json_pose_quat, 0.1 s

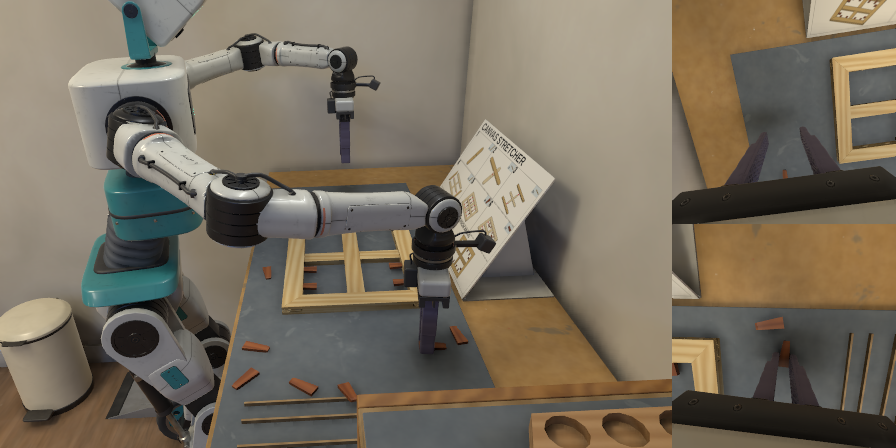R 489 -507 25, -1 0 -100, -36 -93 0, 19. L 540 160 153, 0 0 -100, -23 -97 0, 58. Base. Camera 162 -1144 613, 23 86 -45, 96 -27 -3
{"right": {"position": [0.489, -0.507, 0.025], "rotation": [0.000, -0.984, 0.180, 0.004], "gripper": 0.019}, "left": {"position": [0.540, 0.160, 0.153], "rotation": [0.001, 0.993, -0.117, 0.000], "gripper": 0.058}, "base": [0.000, 0.000, 0.000]}

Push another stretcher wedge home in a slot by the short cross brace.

{"right": {"position": [0.489, -0.507, 0.029], "gripper": 0.016}}
